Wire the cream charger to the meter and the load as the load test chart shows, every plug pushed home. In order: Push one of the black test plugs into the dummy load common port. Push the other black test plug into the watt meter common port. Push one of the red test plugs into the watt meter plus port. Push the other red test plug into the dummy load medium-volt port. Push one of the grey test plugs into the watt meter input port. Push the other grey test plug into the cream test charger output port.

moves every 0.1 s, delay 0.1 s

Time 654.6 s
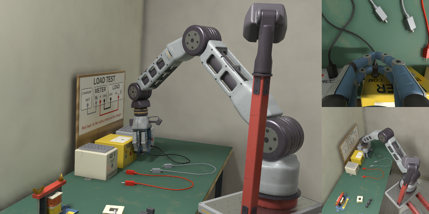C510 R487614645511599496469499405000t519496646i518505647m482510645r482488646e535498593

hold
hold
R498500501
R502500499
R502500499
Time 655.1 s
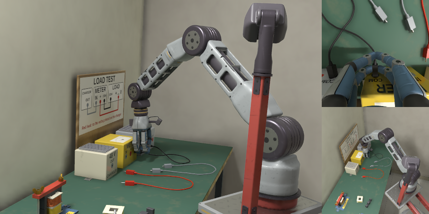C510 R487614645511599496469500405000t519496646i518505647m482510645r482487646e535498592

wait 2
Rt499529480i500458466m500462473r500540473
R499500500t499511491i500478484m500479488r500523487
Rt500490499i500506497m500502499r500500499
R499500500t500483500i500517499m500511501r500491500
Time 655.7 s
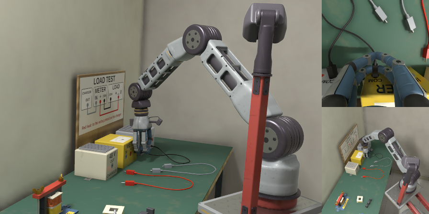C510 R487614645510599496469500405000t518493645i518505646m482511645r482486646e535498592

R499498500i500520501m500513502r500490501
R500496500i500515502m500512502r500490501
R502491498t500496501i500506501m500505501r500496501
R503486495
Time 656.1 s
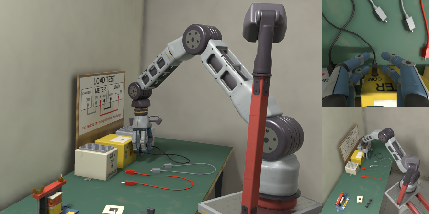C510 R488613645510599496470500405027t519479646i518522647m482523647r482477647e536497592

R502483484m500499499r500501500
R500484471500500501500
R497488457501499503500m500499500r500501500
R495494448501498504500
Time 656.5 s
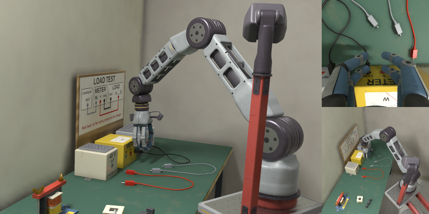C510 R487607634508600497470500405029t519478647i518522647m482522646r482477647e538490584

R495499444501498504500
R495504445501499504500
R495508451501499504500
R496511459500499504500
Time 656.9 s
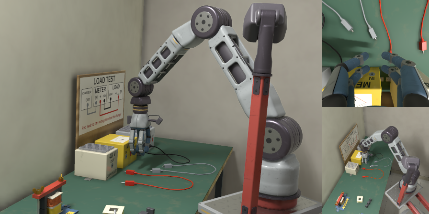C510 R484608613503600500472500404029t519478647i518522647m482522647r482478647e540482572

R498512471500499503500
R499511481
R499507490500500501500
hold
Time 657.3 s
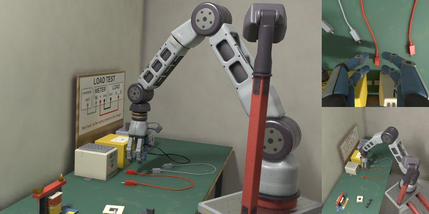C510 R483612604500600500473500404029t519478647i518522647m482522647r482478647e539482569

R500500500
hold
hold
R499509500500498500500t500501500i500499500m500499500r500501500
R499519500500496500500t500507498i500491497m500491497r500509497
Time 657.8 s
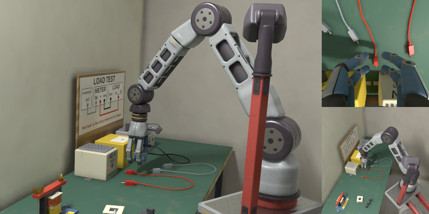C510 R483612604500600500473500404028t519478647i518522647m482522647r482478647e538482569

R499526500500495500500t500502500i500498500m500498500r500502500
R499524500t500504499i500495499m500494499r500505499
R500519500500498500500t500509497i500487496m500487496r500513496
R500513500t500500501i500501501m500501501r500499501
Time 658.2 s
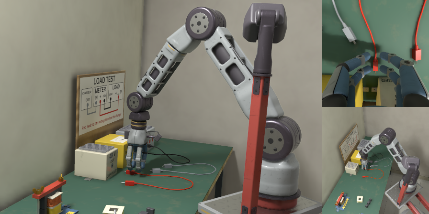C510 R483622604500600500478500402020t519482646i518517646m482517646r482483646e533487572

R500506501t500497501m500504501
Rm500507503r500493503
R500501500m500504501r500496501
Rr500499500
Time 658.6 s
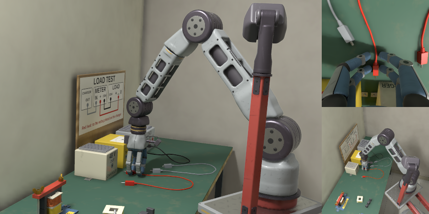C510 R483624604500600500479500402021t519481647i518518647m482518647r482481647e533487573

hold
Rt500504500i500496500m500495500r500505500
R501500500t500505500i500495500m500494500r500506500
Rt500505500i500494500
Rt500505500i500494500m500494500r500506500
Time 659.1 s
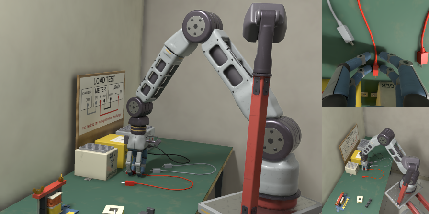C510 R483624604500600500479500402015t519485647i518515647m482516647r482485647e533487573

Rt500505500i500494500m500494500r500506500
Rt500505500i500494499m500499499r500501499
Rt500505500i500494500m500499499
Rt500505500i500494500
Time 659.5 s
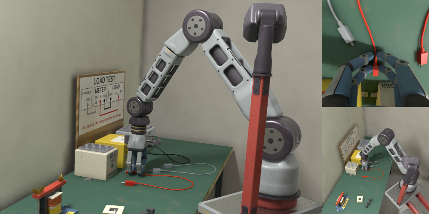C510 R483624604500600500479500402003t519490647i518509647m482514648r482486647e533487573

Rt500505500i500495500
Rt500506500i500494500
R500498501t500507499i500493499
R501493502t500503498i500496498m500498499
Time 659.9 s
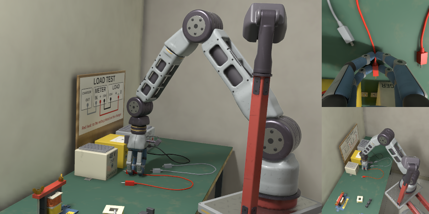C510 R483624604500600500479500402000t519493648i518507648m482514647r482486647e533487573

R502485505t500516492i500477488m500479491r500520492
R502477510500501500500t500528482i500461473m500463478r500536479
R504474519500502500500t500536475i500453460m500454466r500545467
R508477529500503499500
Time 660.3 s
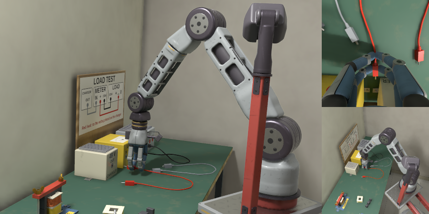C510 R484617607500600500478500403000t519495647i518505647m482511646r482488646e537484572

R510483538500504499500r500544468
R511492543500504499500i500455462m500456467
R510499542500504499500t500532477
R509504536500503499500
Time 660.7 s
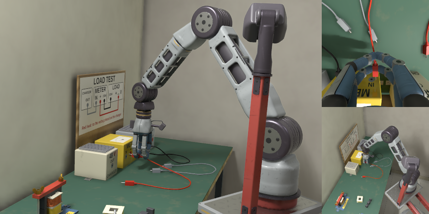C510 R488611622501600499473500404000t519497646i518505647m482511646r482488646e541485579

R506507526500502500500
R503509516
R501507507501501500500
R500504502
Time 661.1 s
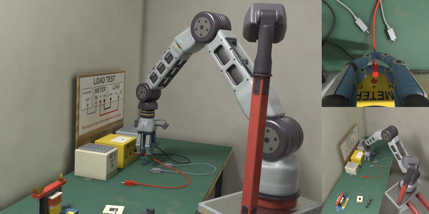C510 R491614631501600499470499405000t519497646i518505647m482511646r482488646e540488584

R500501500
hold
hold
R497499500499500498500
R495499501498500495500
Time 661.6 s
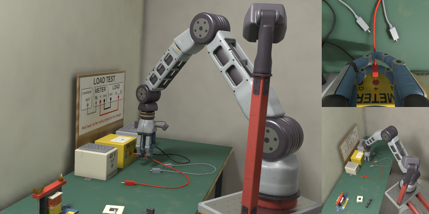C510 R491615631501600500470500405000t519497646i518505647m482511646r482488646e540488584

R493499502498500493500
R494499502498500494500
R493499501499500496500
R493500501
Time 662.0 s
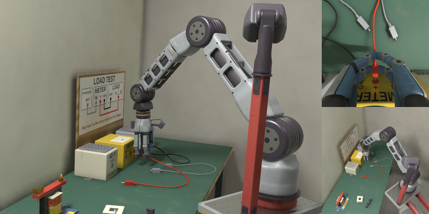C510 R488614632509600497470500405000t519497646i518505647m482511646r482488646e536492585

R492500502
R491500503
R490500503
R489500503
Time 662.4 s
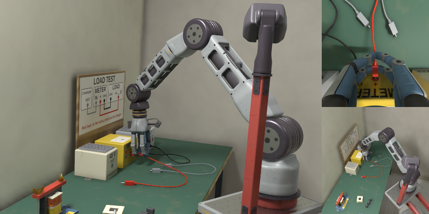C510 R485614633510599497470500405000t519497646i518505647m482511646r482488646e534494586

R490500503
R491500502
hold
R493499502
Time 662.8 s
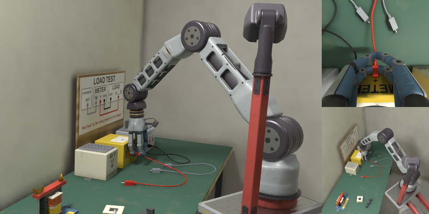C510 R484614634511599496469500405000t519497646i518505647m482511646r482488646e533495587

hold
hold
R498500501
R502500499
R502500499
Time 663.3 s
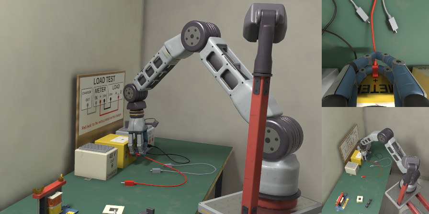C510 R484614634511599497469500405000t519497646i518505647m482510646r482488646e533494586

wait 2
Rt500528480i500458467m500460472r500541472
R499500500t500511491i500478484m500478487r500523487
Rt500490499i500506497m500502498r500500498
R499499500t500482501i500517500m500511501r500491501
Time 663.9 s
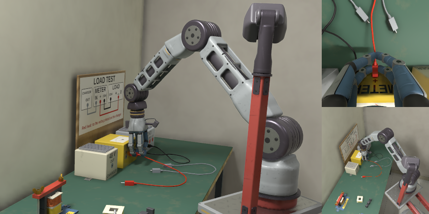C510 R484614633510599497470500405000t519494645i518505646m482511646r482487646e533494586

R499498500i500520501m500513501r500490501
R500496500i500515502m500512501r500490501
R502492499i500506500m500505500r500496500
R503487496m500501500
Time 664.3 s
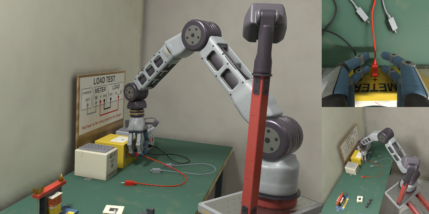C510 R484613633510599497470500405029t519478647i518523647m482524646r482477647e534494586

R503483486500498501500i500499500m500498500r500501500
R503484475500496501500r500501500
R503488462500493502500
R502493454500491502500
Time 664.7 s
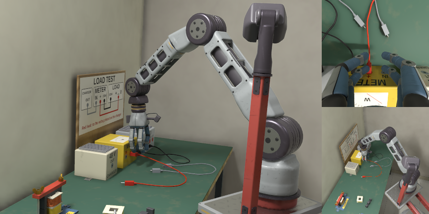C510 R485607624509600498475500403028t519478647i518522647m482522646r482477646e538487579

R502496449500490503500
R502499448500490502500
R502500448500490502500
R501501449500490503500
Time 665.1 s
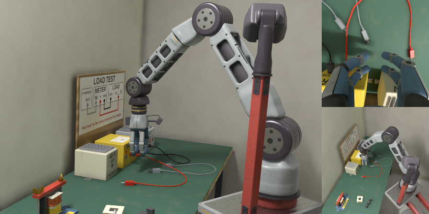C510 R485606604506600499488500401028t519478647i518522647m482522646r482478646e541480567

R501502449499491503500
R501505450499491503500
R501508456500490502500
R501511464500491502500
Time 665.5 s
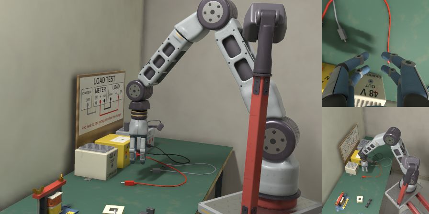C510 R485608584502600500502500400028t519478647i518522647m482522646r482478646e542476558

R501512474500493502500
R501511483500495502500
R500506491
hold
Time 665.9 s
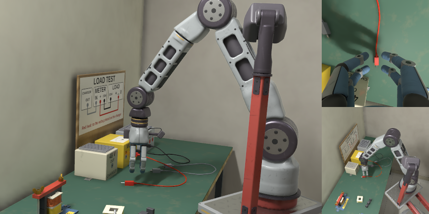C510 R485612577500600501509501400028t519478647i518522647m482522646r482478646e541476555

hold
hold
R500510500t500503499i500498500m500499500r500501500
R499519500t500502499
R499526500t500508497i500490497m500491497r500509497
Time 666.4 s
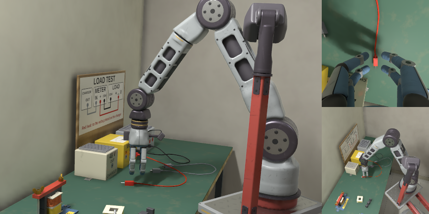C510 R484616576500600500509500400025t519480646i518521647m482521646r482478646e538478556

R499524500t500501500i500499500m500499500r500501500
R500520500i500498500m500498500r500502500
R500513500t500506498i500490497m500491497r500510497
R500506500t500499501i500502501m500501501r500499501
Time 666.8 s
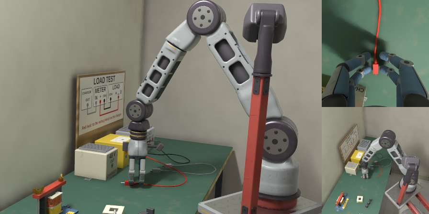C510 R484623576500600500509500400018t519482646i518516646m482517645r482483646e533482558

Ri500503501r500498501
Rm500506503
Rm500503501
hold
